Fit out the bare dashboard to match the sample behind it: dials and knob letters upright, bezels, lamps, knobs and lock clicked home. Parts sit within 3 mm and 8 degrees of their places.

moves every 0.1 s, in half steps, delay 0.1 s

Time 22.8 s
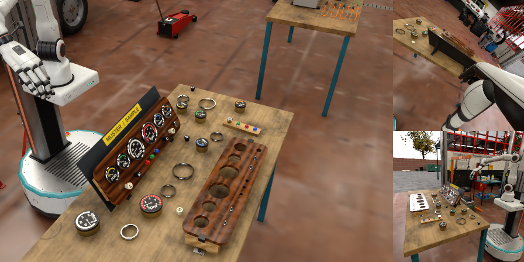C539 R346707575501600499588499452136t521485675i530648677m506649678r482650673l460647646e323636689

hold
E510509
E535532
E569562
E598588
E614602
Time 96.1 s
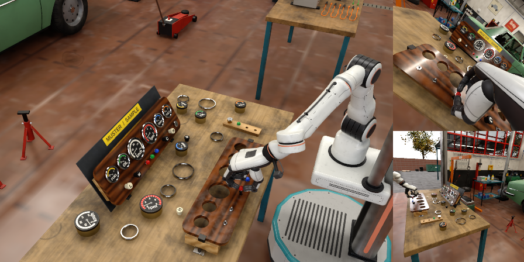C539 R552756486500600500405500530003t524548655i526581657m509563593r485560583l469558575e659664550

R508516498500502500500
R506520499
R502516502
R500508502i500497499m500500501r500499501
hold
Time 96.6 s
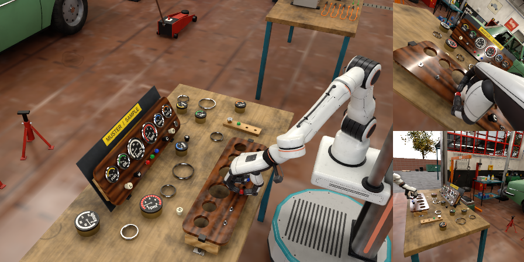C539 R553760486500600500405500531003t524548655i526581657m509563593r485560583l469558575e658665549

hold
R502508502t501504498i501496498
R502518502t501506497i501494497m500500499r500501498l501500499
R502522502m500501497r500501497l501501498
R502528502t501508497i501493497r500501497
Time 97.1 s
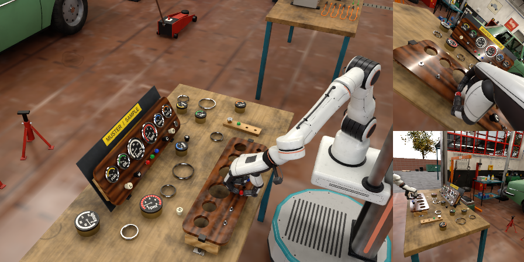C539 R553762486499600500405499531003t524548653i526581656m509563593r486560582l469558575e658665548

Rt502510497i502491496m500501497r500501497l500501498
R502524502502500498500i502490496
Rt502512496i502489496m500500498
Rt502514495i502488495
Ri502487495
R504522501
hold
R502514502
R502506502t502513496i502488496
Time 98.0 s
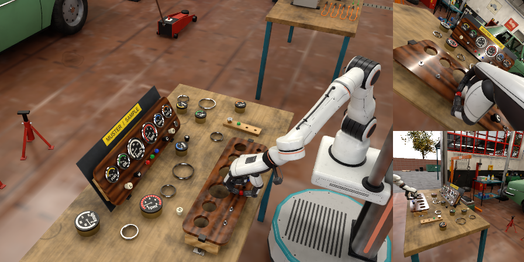C539 R553762486499600499405499531004t524547653i526581655m509564589r486561580l469559573e657665548

R502500502
R502494502
R502494502
Rt501511496i501490495
R500496502t501507497i501493496r500501499l500500499
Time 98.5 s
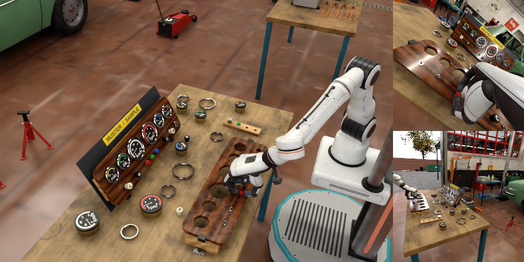C539 R553762486500600500405500531003t524548655i526581657m509564589r486561579l468559572e658665548

Rt501508497
Rt501505497i501494497
hold
Rt501504498i501496498
R502496502t500502499i500499499
Rt500500501i500501500
R500496502t500499500i500502500
R500492502t500498500i500502500
R501474504t500497500i500503500
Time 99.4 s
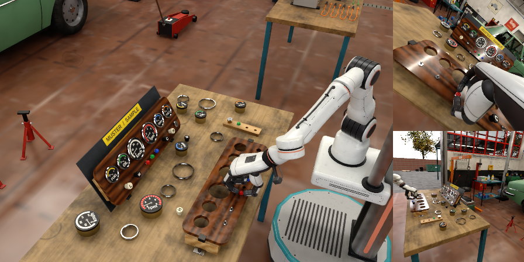C539 R553761486500600500405500531006t524546655i526582657m509564589r486561579l468559572e658665548

R502456510t500495500i499507500m500499503r500499502l500499502
R505452540500494500500t500494500i499509500m500499508l500499504
R507464574500488500500t500497499m500497510r500497508l502496506
R508480597500486498500m500499510r500498505l502498507
R510492604500486498500m500500508r500498509l501499504
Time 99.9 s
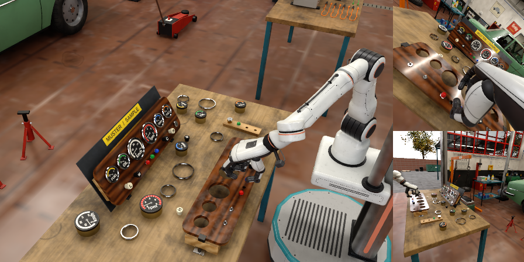C539 R554751500500600500403500524014t524541654i525592657m509561599r486559586l469556578e665660559

R511500608500486500500r500499507l501500502
R511502608500486500500i500500499m500501503r500499506l500500502
R510504606500486500500l500500502
R510504604500486500500r500500502l500500502
R510506606502486500500l501500503
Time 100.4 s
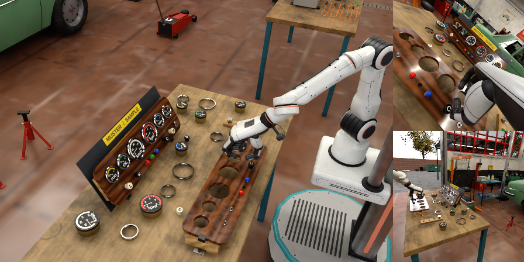C539 R556752529500600500400500509015t524541654i525592656m509562605r486557593l469556582e679656572

R511508608502486500500
R511510608500484500500
R510510606500486500500l500500501
R510510604502486500500
R509512603502486500500
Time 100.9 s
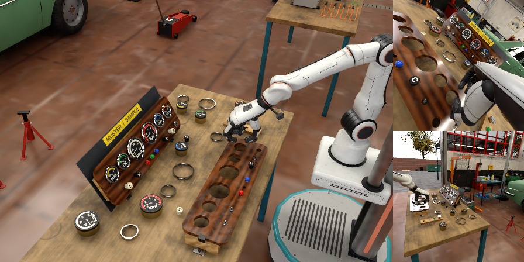C539 R558755559500600500400500494015t524541654i525592656m509562605r486557594l470556584e687655576

R509512601500486500500
R511512600500486500500
R510510604502486500500
R510510604502484500500
R509512603502484500500
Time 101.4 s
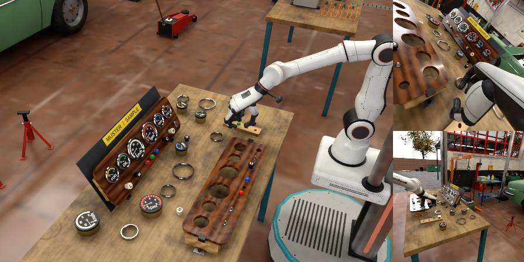C539 R559758587500600499402500480015t524541654i525592656m509562605r486557594l469556584e684655577

R509512603502486500500
R508508587502488500500
R506508562502492498500
R504504534502496498500
R503500512502498500500
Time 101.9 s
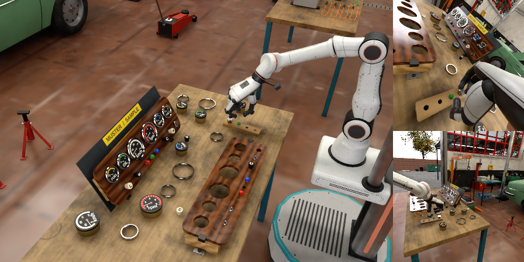C539 R561761607500600499404500471015t524541654i525592656m509562605r486557594l469556584e676656581

hold
hold
R502500500
hold
hold
R502500500
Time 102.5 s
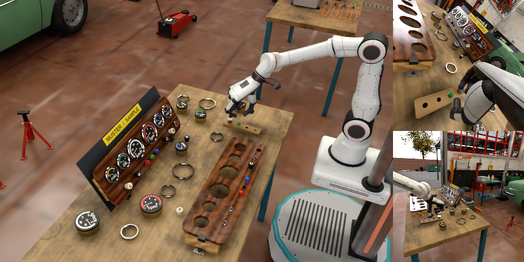C539 R561761607500600500404500471015t524541654i525592656m509562605r486557594l469556584e676656581

hold
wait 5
R501508494500494500500
R499520488500490500500
R499530488500488500500
R500534490498490500500
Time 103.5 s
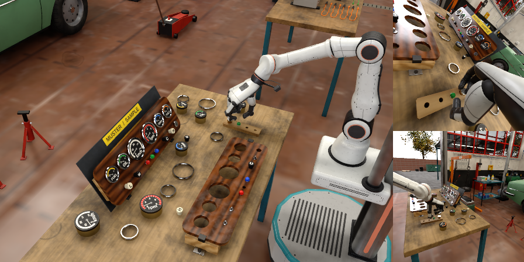C539 R560765605500600501406501465015t524541654i525592656m509562605r486557594l469556584e674657582

R501534496498494500500
R502528500
R502516500
hold
hold
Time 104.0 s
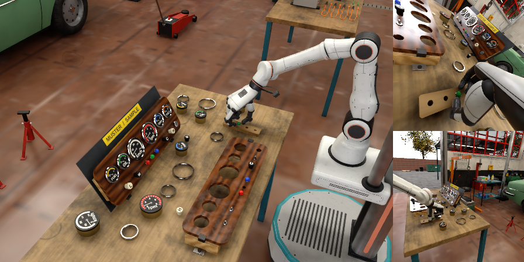C539 R560771604500600500407500462015t524541654i525592656m509562605r486557594l469556584e670657584

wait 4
R500496502
hold
R502498500
hold
hold
hold
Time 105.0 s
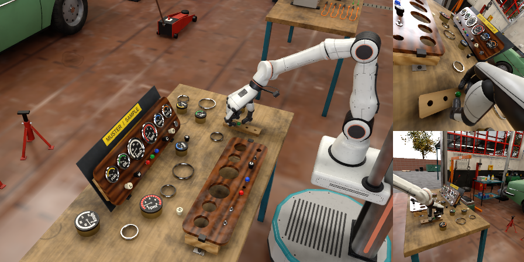C539 R560771604500600500407500462015t524541654i525592656m509562605r486557594l469556584e671657584

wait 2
Rt500505500i500496500
hold
Ri500495500
Rt500502500i500495500
Rt500502500
Ri500495500
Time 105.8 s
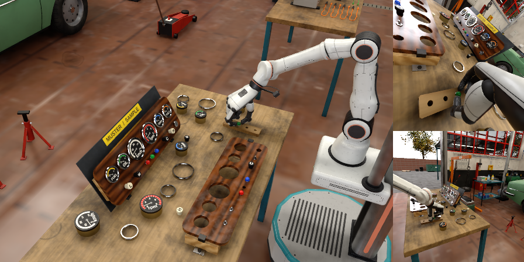C539 R560771604500600500407500462006t524546654i525586656m509562605r486557594l469556584e671657584

Rt500503500i500495500
Rt500503500i500495500
Rt500504500i501495500
Rt500500499i500499499r500500499
Rt501502498i501497497m500500498r500500497l501500498
Rt501505497i501494496m500499495r500500496l501501496
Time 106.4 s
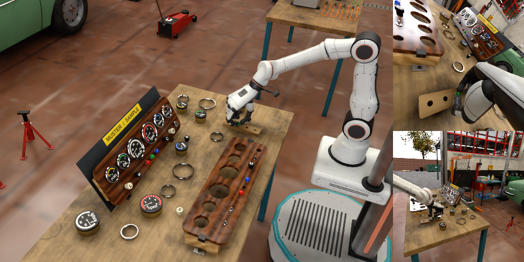C539 R560771604500600500407500462003t524548655i526582657m509562605r486557594l469556584e671657584

R502494502r500500496
R502482502i501495498m500500495r500500496l501501496
R502472500t500503499i500497499m500500495r500500496l501501497
R502470500r500500496l500501497
R500476500m500500496r499501496l500500497
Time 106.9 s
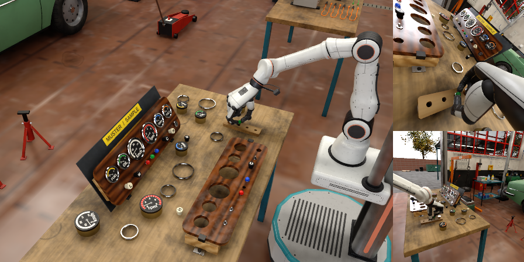C539 R560767604500600500407500462002t525548654i526582657m509562597r486557587l470557578e673657583

Rm500501497l500500498
R500496500m500501499r499502498
hold
R502498502
hold
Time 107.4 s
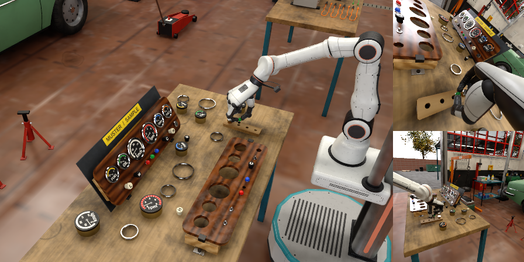C539 R560765604500600500407500462002t524548654i526582657m510563594r486559584l469558576e673657582

hold
R501476487
R499456469500502500500
R498460439502510500500
R498474410502516500500i501496498m500500499r500501499l500501499
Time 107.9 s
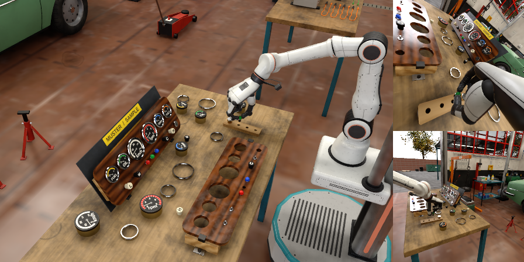C539 R560758597500600500406500466002t524548654i526582657m510563594r486559584l469558576e678656579

R497484398500518500500t501504499m500501497r500501498l500501498
R496486394500518502500i501495498r500501497l500501497
R497488398500516502500t501505498i501494497m500501497r500501497
R498488400498514502500t500506498
R496488400498516500500m500500498
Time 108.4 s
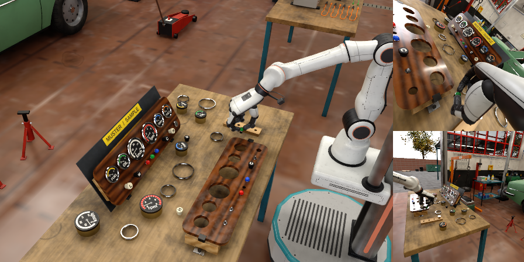C539 R559755569500600501402500481003t525548654i526581657m510564590r486560580l469559573e687655576

R496490400498516500500i501493497r500501499
R495490399498516502500
R497488396498516502500
R497488396498516500500
R495490399498516500500
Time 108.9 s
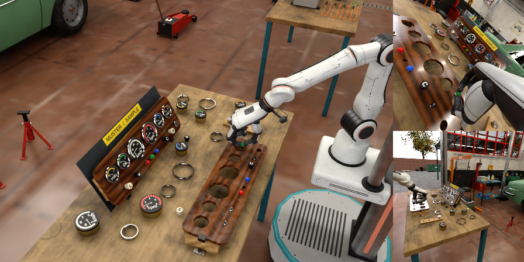C539 R558752540500600501400500497003t524548654i526581657m510564589r486561580l469559573e684655575

R495490399498516500500
R497488398498516500500
R496488394498516500500
R495490397498516500500
R495496399498516500500
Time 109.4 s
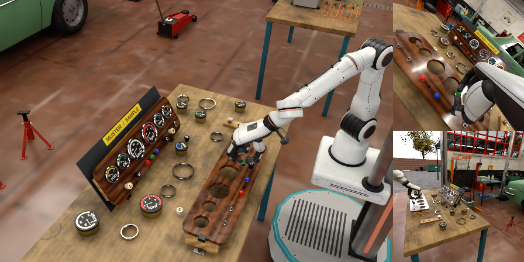C539 R556750511500600501401500513003t524548654i526581657m510564589r486561580l469559573e673657566

R498502402498516500500
R498518431498512500500
R500534465
R500528492
Ri501494497l500501499
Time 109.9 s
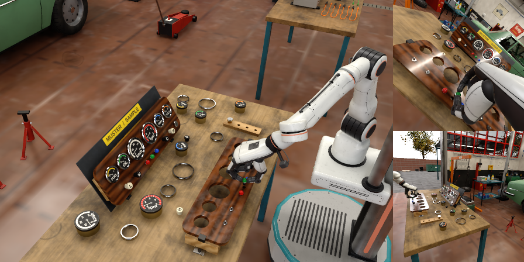C539 R556755495500600500402500522003t524548654i526581657m510564589r486561580l469559573e665660557

Rt501505498i501495497
R502498502t501503499i501496498l501500500
Rm500500502r500499502l501499502
R500498502500500500500t500503499m500499503r500499503l501498503
R500498502m500499504
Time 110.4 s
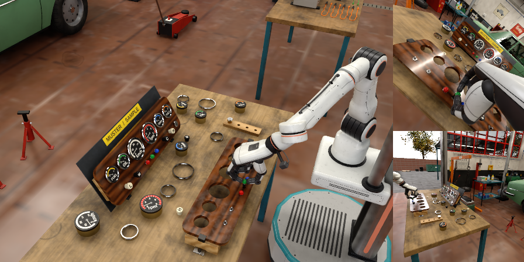C539 R556755495500600500402500522003t525548655i526581657m510563591r486560581l469559574e665660557

hold
hold
Rm500500501r500499501l501500501
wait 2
R504506501
R506516501
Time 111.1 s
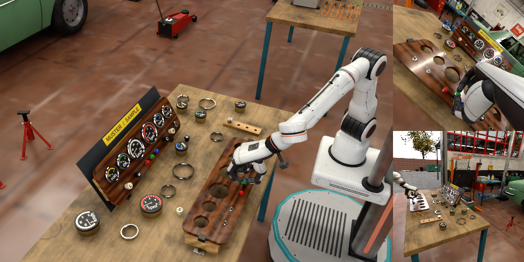C539 R556756495500600500402500522002t524548655i526581657m510563594r486559584l470558576e665660557

R504520501
R502518502
hold
hold
hold
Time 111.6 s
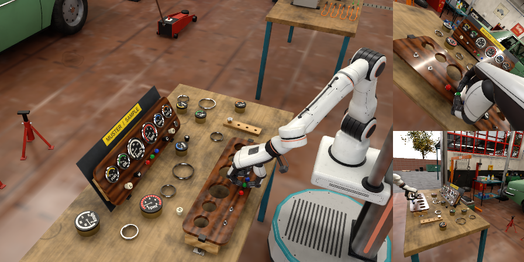C539 R557760495500600500402500522002t524548655i526581657m510563594r486559584l470558576e664661556

hold
R502510502t500504499
R502520502t501506498i501494497m500500499r499501499l500501499
R500524502m500501497r499501497l500501498
R503526503t501507498i501492496
R503526503t502509498i502491496m500501497r500501497l500501498
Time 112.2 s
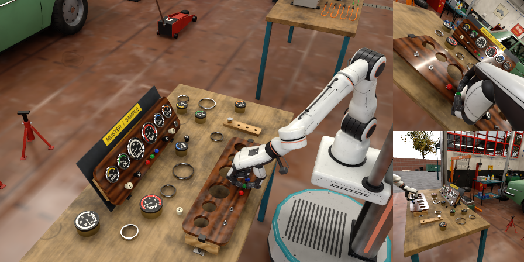C539 R556761495499600499402500522003t524548653i526581657m510563592r485560582l469559574e663661556

Rt502511497i502489495
Rt502512497i502488495
Rt502513496i502487494
R503524503t502514496m500500499
Rl501500499
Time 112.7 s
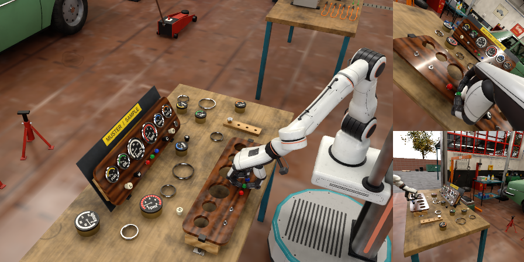C539 R556762495499600499402499522003t524548653i526582656m510564590r486561580l469559573e663661556

R503522503t502513496r500501499
R503514503
R502504502
R500496502
R500490502t502512496i502488494
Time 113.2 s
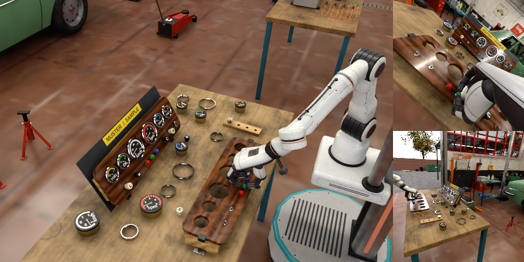C539 R556761495500600500402500522002t523549654i526581657m510564589r486561579l469559572e663661556

hold
Rt502510496i502489494
Rt502511495i502488493
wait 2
R500492500t501506498i501494497
R500490500t500501500i500500501
R502490500500500500500t500499500i500501500
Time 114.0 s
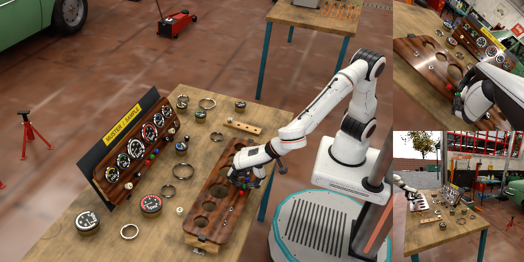C539 R556761495500600500402500522002t524549656i526580657m510564589r486561579l469559572e664661556

R502488502t500498499i499503500
R501478504t500497499i499504499m500500501r500500501l500500501
R500462510t500492500i499509500m500499507r500499502l500499502
R501458541500496500500t500488500i498513499m499497510r500497509l501497508
R501468574500492500500t500490501i499512499m499498511r500498506l501498505
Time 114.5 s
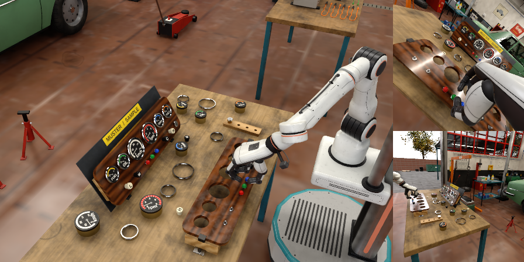C539 R556753498500600500402500521014t524541655i524590657m509562595r486560583l469558575e667659559

R500484597500490498500t500495500m499500508r500498509l501498507
R499494603500490498500m500501506r500499507l501499506
R499500605500490500500r500498505
R499502603500490500500m500500502r500500503
R499502603502490500500r500500501l500500501
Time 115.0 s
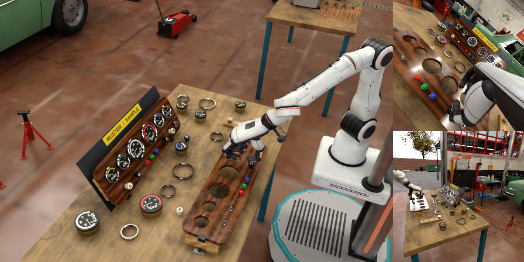C539 R555751525500600499401500510023t523536655i524597656m509562605r486557593l470556584e677656571

R499504605502490500500
R499506603500490500500
R499508603500490502500
R499508603500490502500
R499508605502490500500
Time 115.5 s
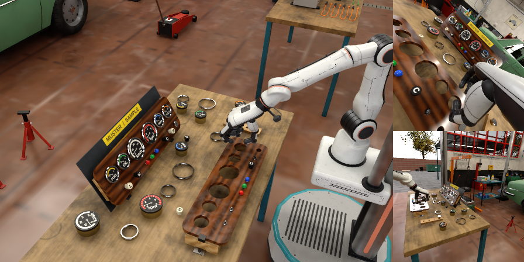C539 R554754554500600499400500500023t524536655i524597656m509562605r486557593l470556584e684655575

R500508607502490500500
R499510603502490500500
R499510603502490500500
R499510603500490500500
R499510605500490502500
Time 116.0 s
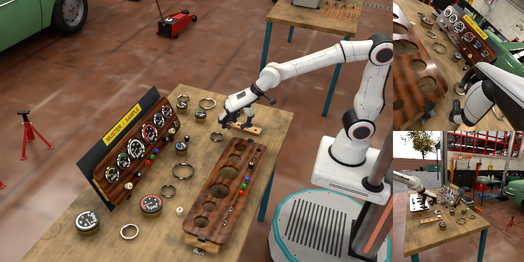C539 R553756582500600499401500490023t524536655i524597656m509562605r486557593l470556584e681656577

R499510603502490500500
R499508603502488500500
R498510597502490500500
R499508578502492500500
R500504553502494500500
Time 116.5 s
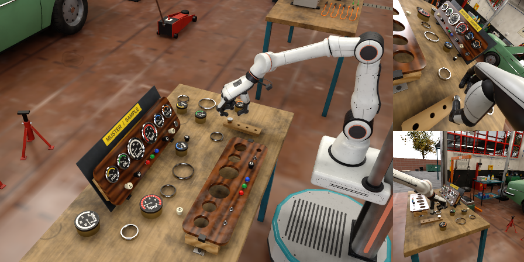C539 R552759609500600499402500480023t524536655i524597656m509562605r486557593l470556584e671657583

R502500528
R502500508
hold
hold
hold
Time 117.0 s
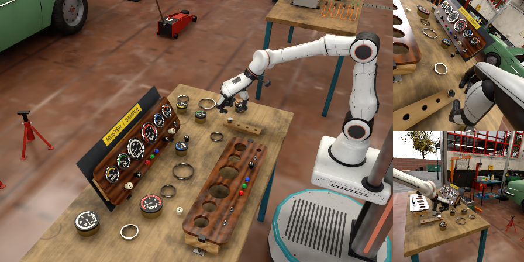C539 R552759612500600500402500479023t524536655i524597656m509562605r486557593l470556584e670657584

hold
hold
R496520491
R492542481
R494552485
R499542494
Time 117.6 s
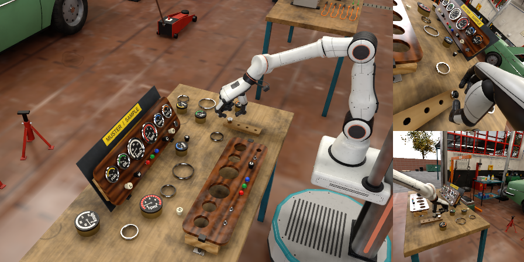C539 R550767610501600500402501479023t524536655i524597656m509562605r486557593l470556584e667658585

R502524500
R502506500
hold
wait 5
Rt501505500i500495500
hold
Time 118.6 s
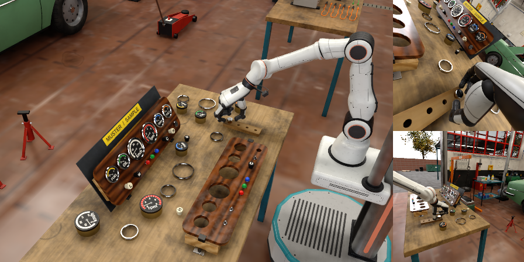C539 R550770609500600500402500479023t524536655i524597656m509562605r486557593l470556584e665659585

hold
Rt500502500i500495500
Ri501495500
Rt500502500
Rt500503500i501495500
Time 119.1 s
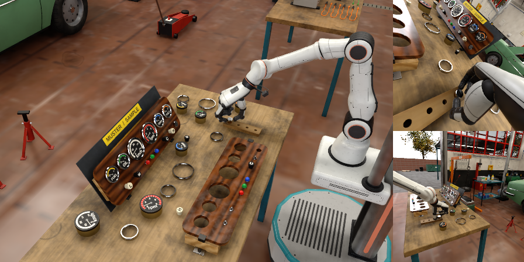C539 R550770609500600500402500479013t524541655i525590656m509562605r486557593l470556584e665659585

Rt500503500i500499500
Rt500499500
Rt500502498i500497498m500500499r500500499l501500499
Rt501505497i501493497m500500495r500500496l501500496
Rt501508497i501491496
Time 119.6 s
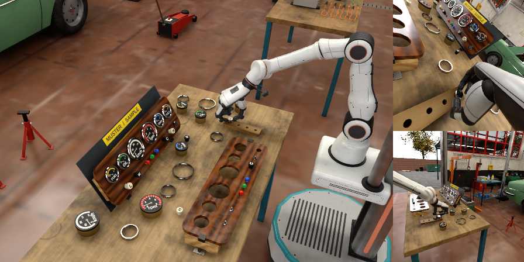C539 R550770609500600500402500479011t524542654i525588656m509562604r486557593l470556584e665659585

R502492500m500500495r500500496l501501496
R502482500t501509498i501492497m500500496r500500496l501501496
R502472502m500500496r500500496
R502468502t501509497m500500496r499501496l500501497
R500476500i502491497m500500496r499501496l500501497
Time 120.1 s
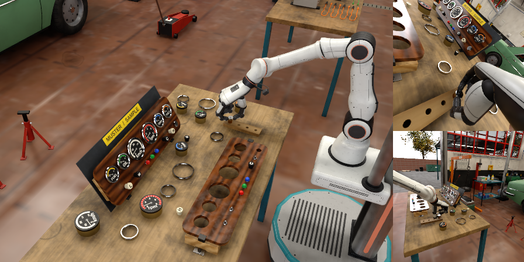C539 R550766610500600500402500479009t525544654i525587656m509562596r486557586l470557578e668658584

R500488500m500500496r499501496l500501497
Rm500500496r500501496l500501497
hold
Ri501491496m500502497r500502498l500501498
hold
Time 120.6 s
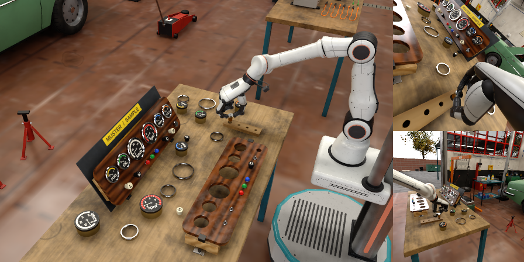C539 R550764609500600500402500479009t525544654i526587657m509562591r486558581l469559573e668658584

hold
R506476490r499502499
R512456481500504500500
R514460472500518500500
R515476468500530500500
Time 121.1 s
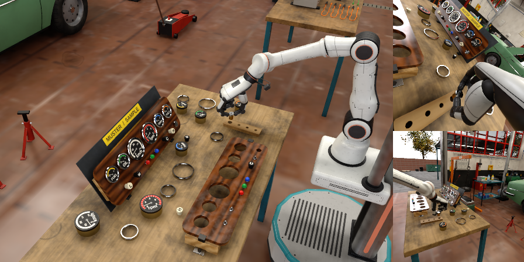C539 R551758607500600500402500482010t525544654i525587657m509564589r485561579l469559572e673657581

R518486463500532500500
R520488461500532502500
R518490463502526500500
R514492470502520500500
R513494475500518500500
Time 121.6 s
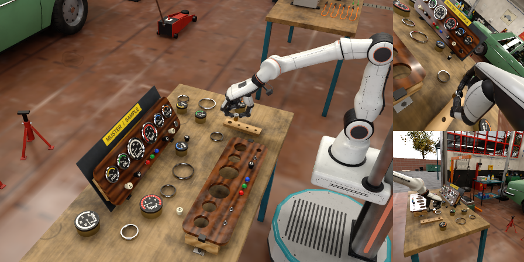C539 R556755597500600500401500510010t525544654i525587657m509564589r485561579l469559572e684655576

R513494475500518500500
R514492470500522500500
R516492463500526498500
R521492458500530498500
R522490454500534500500
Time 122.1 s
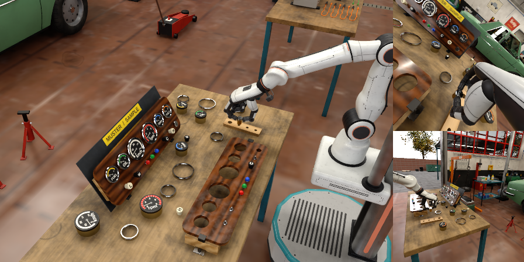C539 R560754588500600500405500532010t525544654i525587657m509564589r485561579l469559572e691655576

R521490450502536500500
R521490450502536498500
R522490452500536498500
R524492451500536500500
R523492449500534498500
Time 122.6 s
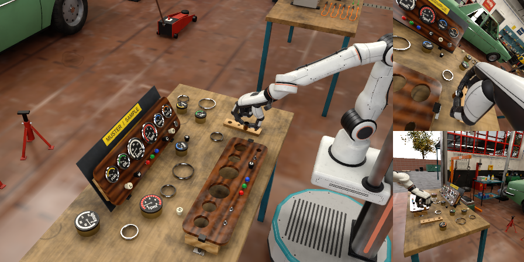C539 R566751575499600500422499562010t525544654i525587657m509564589r485561579l469559572e692656577

R523492448499536496500
R523492449499536496500
R524494451499536496500
R524494451499536496500
R524494451499536496500
